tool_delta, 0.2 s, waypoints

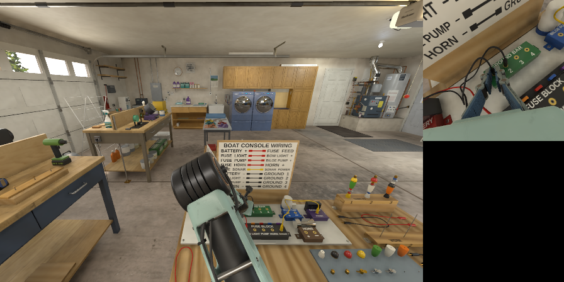R 184 618 652, 30 68 66, 91 0 -42, 11. Base. Camera 682, 0 34 94, 100 0 0

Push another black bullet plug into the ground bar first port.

R490500507499497499489 B500500500
